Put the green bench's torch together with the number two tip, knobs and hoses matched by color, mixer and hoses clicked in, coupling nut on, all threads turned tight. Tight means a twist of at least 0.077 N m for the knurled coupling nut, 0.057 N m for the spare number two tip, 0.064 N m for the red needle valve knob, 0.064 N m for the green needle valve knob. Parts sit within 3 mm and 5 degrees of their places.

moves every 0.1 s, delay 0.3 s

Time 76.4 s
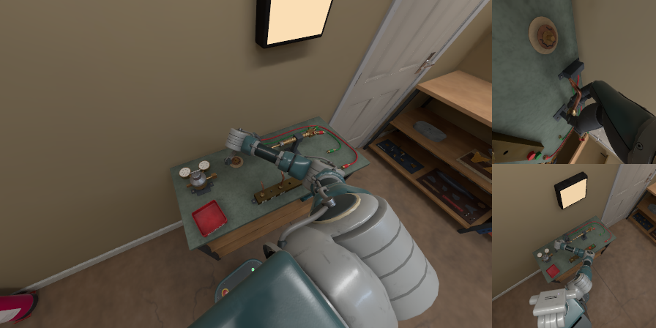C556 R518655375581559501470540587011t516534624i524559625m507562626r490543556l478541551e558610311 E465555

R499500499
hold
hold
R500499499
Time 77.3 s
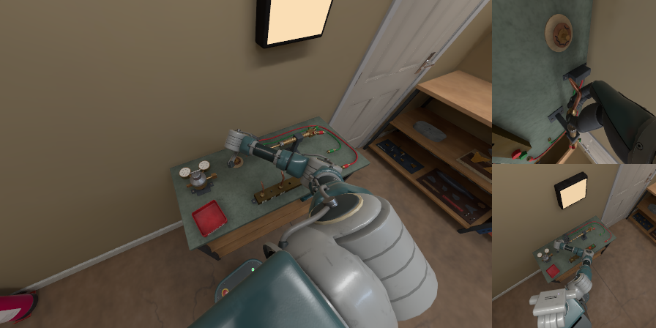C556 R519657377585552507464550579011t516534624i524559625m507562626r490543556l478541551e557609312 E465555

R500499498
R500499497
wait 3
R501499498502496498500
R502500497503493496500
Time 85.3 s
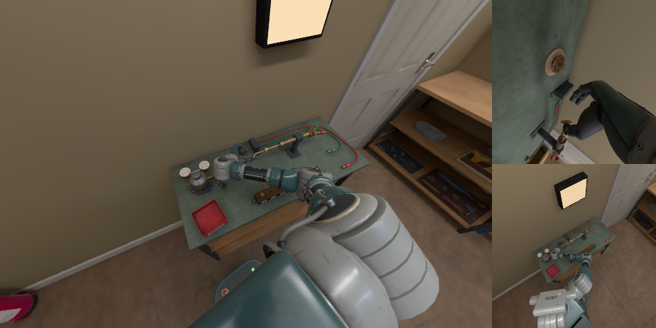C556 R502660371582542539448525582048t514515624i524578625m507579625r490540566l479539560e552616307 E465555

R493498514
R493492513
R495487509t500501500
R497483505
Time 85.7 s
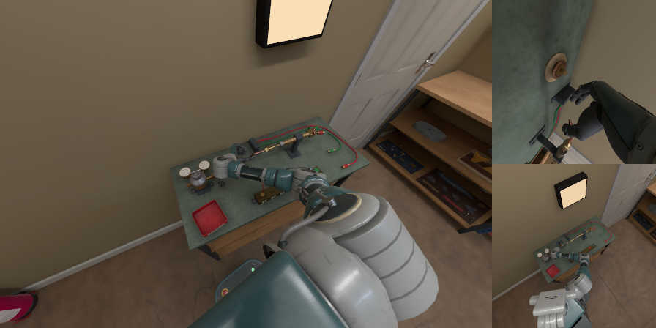C556 R500664377582542539448525582049t515514624i524578625m507579625r490540566l479539560e548616308 E465555

R500482499
R502483495t499501500
R504486490
R506490486
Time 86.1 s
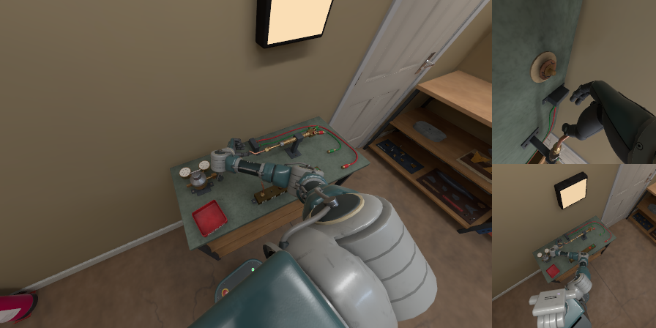C556 R498660380582542539448525582049t516514625i524578625m507579625r490540566l479539560e546615310 E465555

R507496483
R507502483
R506508486
R505513489
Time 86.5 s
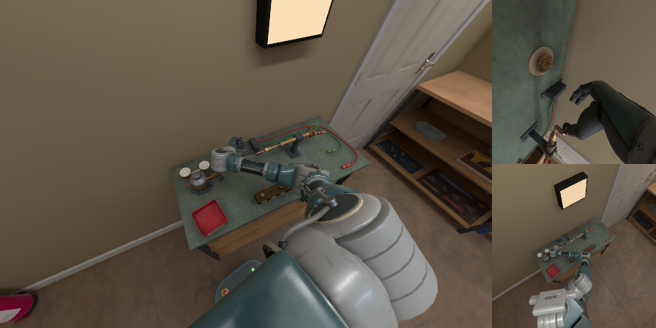C556 R500654376582542539448525582047t515516624i524578625m507579625r490540566l479539560e550614310 E465555

R502516494e500501498
R499516499t500499500
R498512503
R497510504t501500500
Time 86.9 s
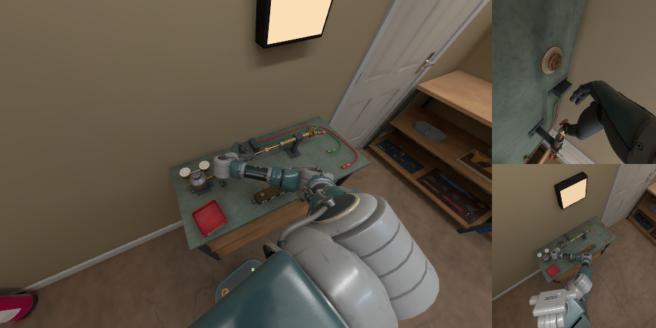C556 R502657372582542539448525582047t515516624i524578625m507579625r490540566l479539560e553615307 E465555

R498506504t503501500
R498504504t504503500
Rt505506500
Rt505508500
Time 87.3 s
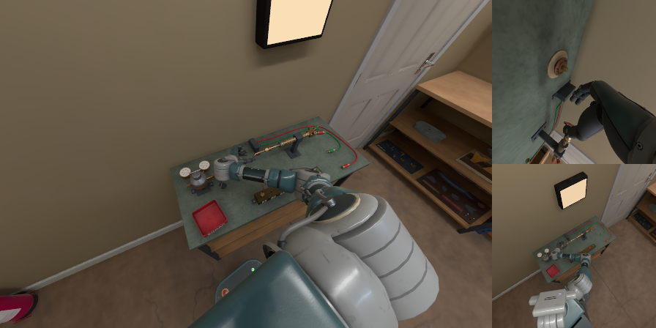C556 R502663373582542539448525582052t512511624i524578625m507579625r490540566l479539560e551616307 E465555

Rt506510500
Rt507512500
Rt507513500
Rt508514499
Rt508516499
Rt508517499
Rt508517499
R500500499t508518499
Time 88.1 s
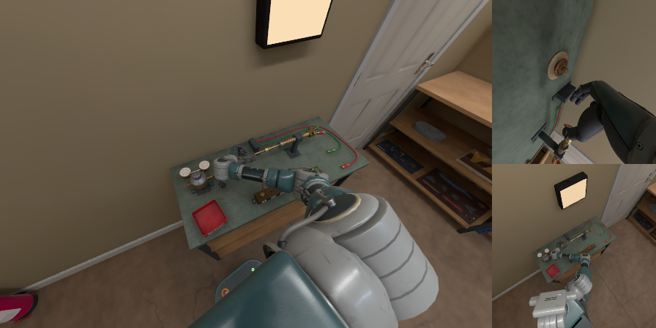C555 R501664374582541539448526582054t513509624i524578625m507579625r490540566l479539560e550616308 E465555

R501497496t506508500i500497500m500497500
R502490490499500503500t503502500i500495500m500495500
R501482485497500505500t501502500i500499500m500499500
R500472479496500508500t499506500i500498500m500497500l500500499
R498465475495500512500t499512499i500496500m500496499r500500497l500500497
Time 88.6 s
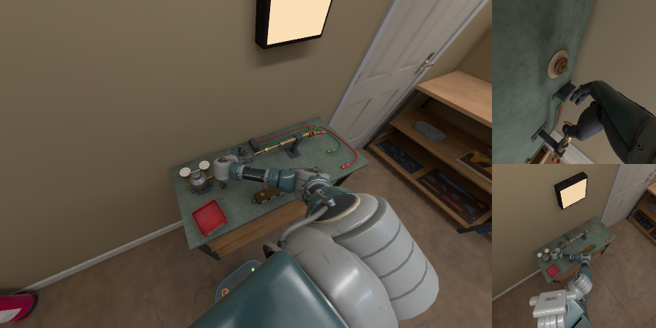C555 R502663373582542539448526582050t514513624i524578625m507578625r490540566l479539560e551616308 E465555

R496461474493500515500t499501500i500498500m500497500r500500501l501500500
R495459475493500515500t499500500r500500501l500500501
R495462477493500514500t499498500
R495467480494500513500t500501500l500500501
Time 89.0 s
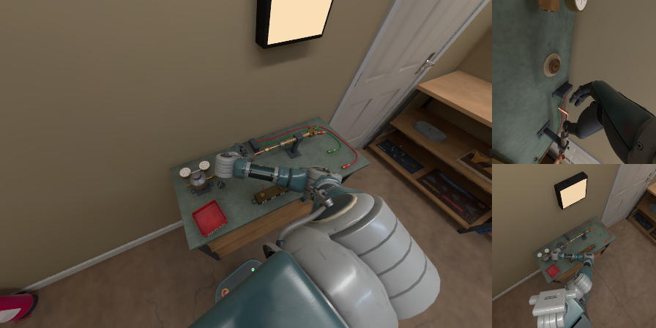C556 R502651363574556536444523580035t516522624i524573625m507573625r490540564l478539558e558614306 E465555

R497476485496500509500
R498485490497500506500e505496502
R499493495e503497503
R499497498e501498502
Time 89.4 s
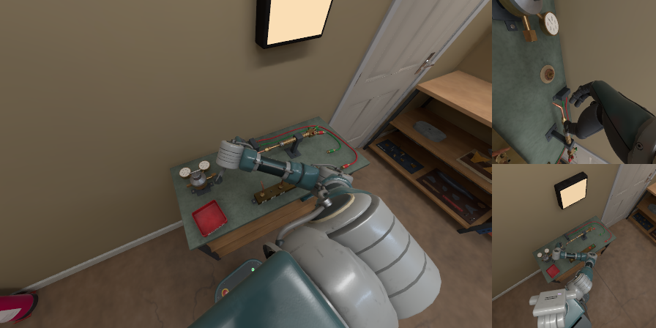C556 R499637355561574530439519577037t515521624i524573625m507573625r490540566l479539560e564612306 E465555

hold
hold
hold
B500498500
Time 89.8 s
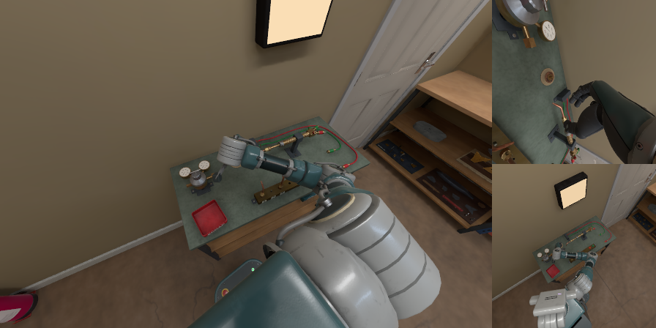C556 R499634353558576528439518577037t515521624i524573625m507573625r490540566l479539560e565611307 E465555

B499495500
B499489500
B498482500
B497476500
B496471500
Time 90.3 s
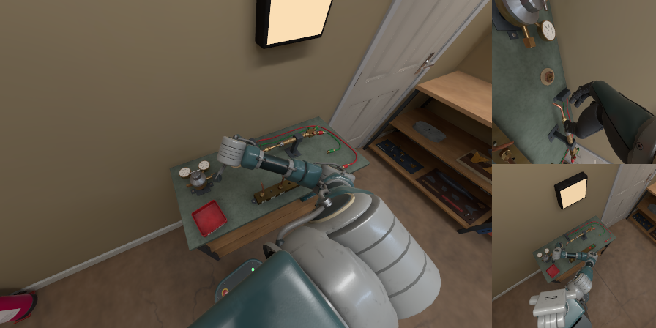C556 R499634353558576528439518577037t515521624i524573625m507573625r490540566l479539560e565611307 E465555

B496467500
B495462501
B495459501
B494456500
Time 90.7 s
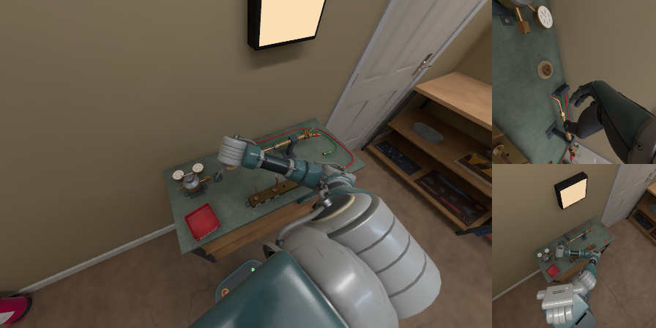C556 R499634353558576528439518577037t515521624i524573625m507573625r490540566l479539560e566610307 E465555

B494453500
R500499498 B494451500
B494449500
B493449500
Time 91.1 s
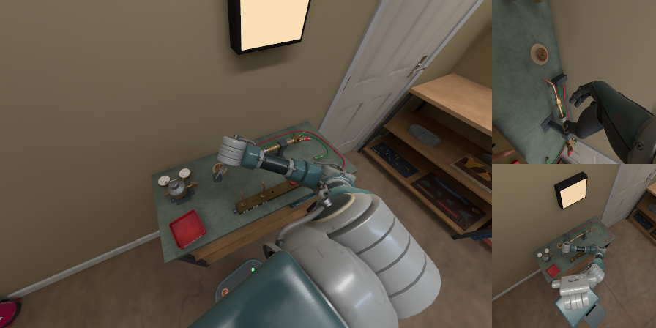C556 R499634353558576528439518577037t515521624i524573625m507573625r490540566l479539560e565611307 E465555

B493449501
B494451501
B494452500
B494454500
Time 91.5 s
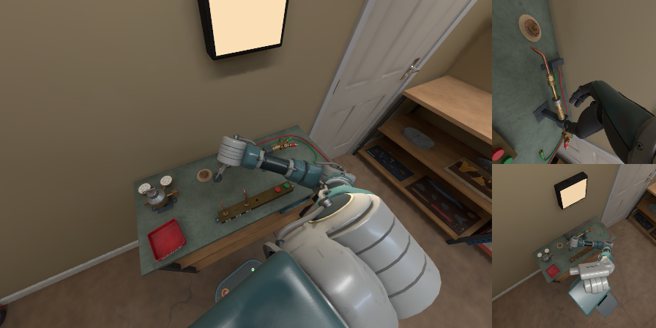C556 R499634353558576528439518577037t515521624i524573625m507573625r490540566l479539560e565611307 E465555

B495457500
B495461500
B495465500
B496470500
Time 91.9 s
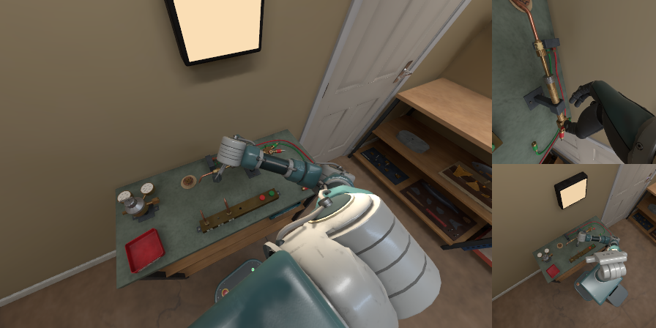C556 R499634353558576528439518577037t515521624i524573625m507573625r490540566l479539560e565611307 E465555

B497475500
B498480500
B498485501
B499491501
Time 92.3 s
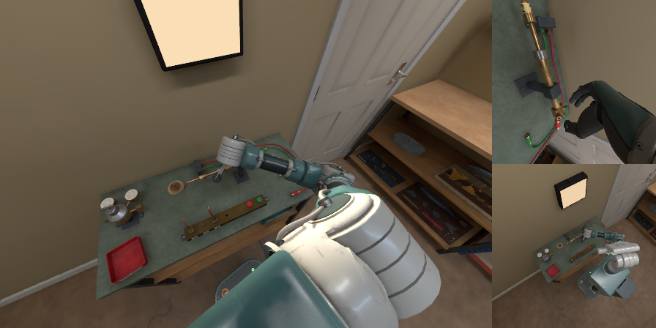C556 R498634353558576528439518577037t515521624i524573625m507573625r490540566l479539560e564611307 E465555

hold
hold
R499501494500501502500 B500500500
R500504489499502504500
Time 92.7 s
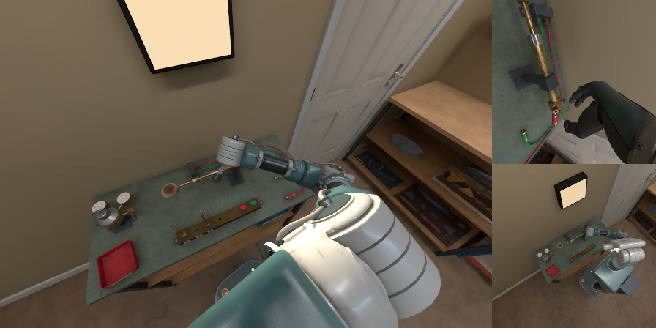C556 R498634353558576528439518577037t515521624i524573625m507573625r490540566l479539560e564611306 E465555

R501508482498503507500
R500512475497504510500
R498515467496505512500
R498517463496506514500
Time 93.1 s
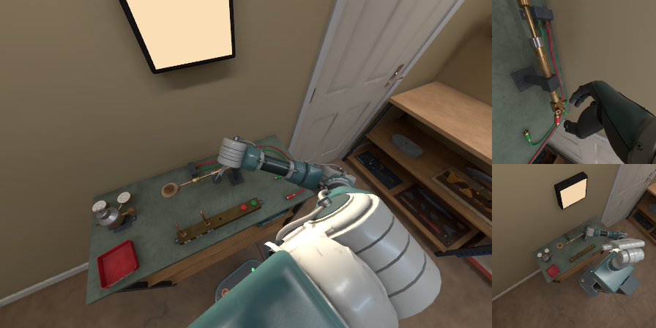C556 R499635351556578527439517578037t515521624i524573625m507573625r490540566l479539560e566611305 E465555

R498518461496506515500
R498519462495506515500
R498520463495506515500
R499521464496507515500
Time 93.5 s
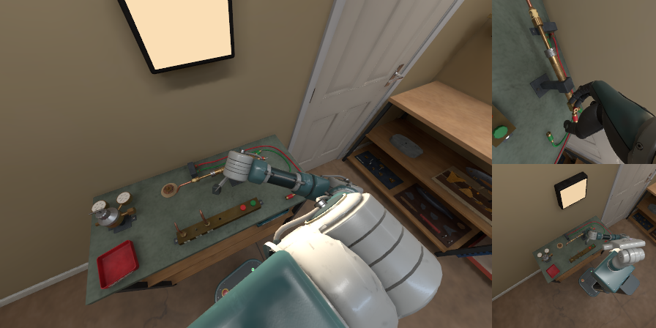C556 R498642338543588519443511581037t515521624i524573625m507573625r490540566l479539560e571615296 E465555

R500524468495507515500
R500526473495506515500e522494469
R501526480496505513500e520492474
R501524485497505511500e515493478
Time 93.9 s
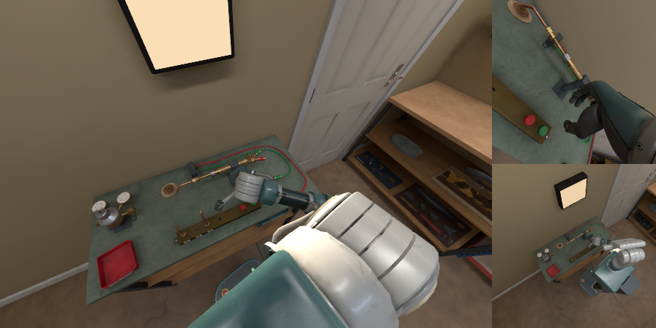C556 R496651322524597509449504586037t515521624i524573625m507573625r490540566l479539560e578618282 E465555

R500518491498504508500
R500512494498502505500
R499506497
hold
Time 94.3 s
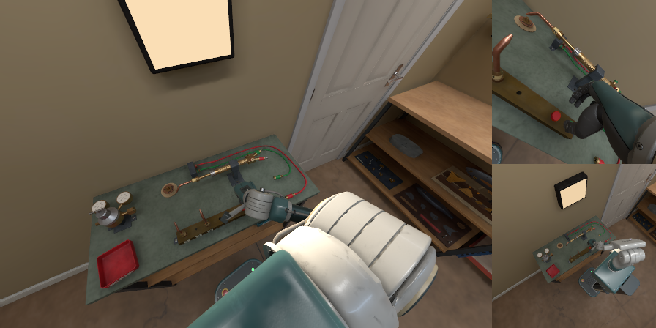C556 R496661314507600502455501590037t515521624i524573625m507573625r490540566l479539560e586616270 E465555

hold
hold
hold
hold
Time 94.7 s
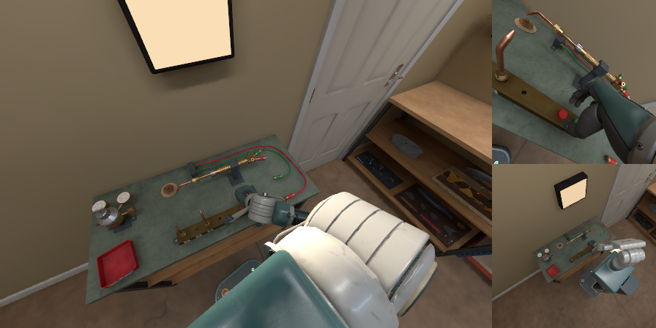C556 R496665312500600500458500591037t515521624i524573625m507573625r490540566l479539560e587615267 E465555

hold
R499500500
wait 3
R498511499500501500500
R498522500t500502500i500497500m500497500
R498522500t500504500i500495500m500495500
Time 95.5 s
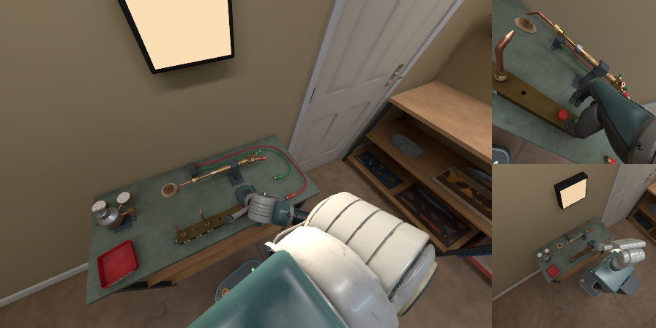C556 R496665312500600500458500591037t515521624i524573625m507573625r490540566l479539560e587615268 E465555

R499517500i500495500m500495500
R499512499t500504500i500495500m500495500
R499508498t500503500i500495500m500495500
Rt500503500i500495500m500495500
